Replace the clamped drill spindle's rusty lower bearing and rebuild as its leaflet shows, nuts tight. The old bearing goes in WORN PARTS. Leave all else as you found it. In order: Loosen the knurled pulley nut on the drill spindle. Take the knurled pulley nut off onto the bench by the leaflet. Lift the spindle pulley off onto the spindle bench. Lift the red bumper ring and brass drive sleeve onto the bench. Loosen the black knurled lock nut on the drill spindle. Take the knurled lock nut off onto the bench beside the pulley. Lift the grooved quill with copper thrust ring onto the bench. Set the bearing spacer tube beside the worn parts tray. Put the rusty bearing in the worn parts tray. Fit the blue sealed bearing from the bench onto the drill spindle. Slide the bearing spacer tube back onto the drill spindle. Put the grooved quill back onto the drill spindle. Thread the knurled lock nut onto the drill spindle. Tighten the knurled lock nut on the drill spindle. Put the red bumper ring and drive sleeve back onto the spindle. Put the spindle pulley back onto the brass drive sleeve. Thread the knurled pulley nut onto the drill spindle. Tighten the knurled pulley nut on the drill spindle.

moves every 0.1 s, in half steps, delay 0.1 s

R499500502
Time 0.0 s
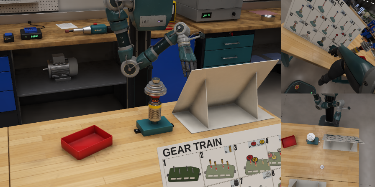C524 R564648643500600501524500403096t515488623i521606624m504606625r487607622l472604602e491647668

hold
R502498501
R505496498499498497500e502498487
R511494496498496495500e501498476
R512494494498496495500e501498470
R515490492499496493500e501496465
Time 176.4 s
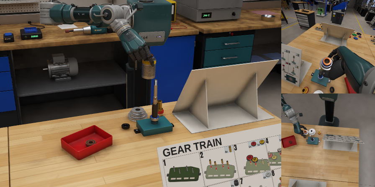C524 R513603559547587518535500406030t516516625i516576625m506545562r490543555l478542551e410569614

R523536511
R506550505
R499558502
R499556502
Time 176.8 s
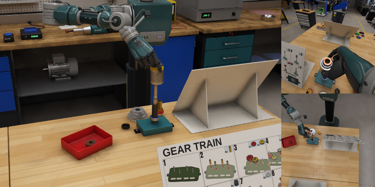C524 R519612561547586518535501406030t516516625i516576625m506545562r490543555l478542551e412570612

R503544504
R503530504
R503522504
R501518503
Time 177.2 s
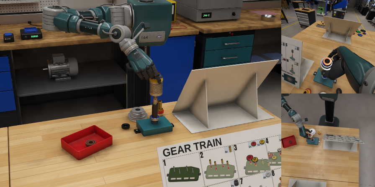C524 R519623561548586518535501406030t516516625i516576625m506545562r490543555l478542551e412574611

R501518503
R501520503
R501528503e501506498
R501536503e504510495
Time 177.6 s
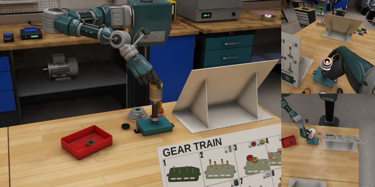C524 R519628561548586518535501406030t516516625i516576625m506545562r490543555l478542551e413577610

R501540503e502518496
R500542504e504518495
R500534504e501514498
R501522503e501508498
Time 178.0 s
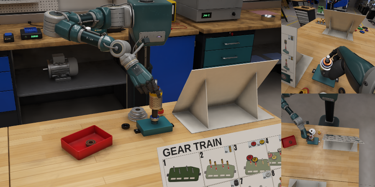C524 R519638561547586518535501406030t516516625i516576625m506545562r490543555l478542551e413580609

R501516503
R501514503
R500516504
R501512503
